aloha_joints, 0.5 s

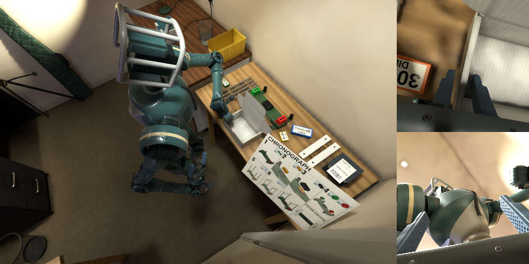R joints -40 11 2 94 -22 108 -47, 148 -188 1000, 23 53 82, 46 68 -57, 110. L joints 53 34 -95 125 -149 99 121, 329 125 884, 33 18 -93, 49 -87 0, 26. Torso joints 492. Base. Camera 260 -511 1896, -11 47 -87, 99 -1 -13
[0.924, 0.597, -1.658, 2.182, -2.593, 1.727, 2.120, 0.24, -0.704, 0.187, 0.033, 1.644, -0.388, 1.878, -0.818, 1.00, 0.492, 0.000, 0.000, 0.000]

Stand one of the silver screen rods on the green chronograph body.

[1.096, 0.562, -1.735, 2.291, -2.447, 1.764, 2.245, 0.24, -0.668, 0.216, 0.110, 1.639, -0.464, 1.807, -0.885, 0.95, 0.493, 0.000, 0.000, 0.000]
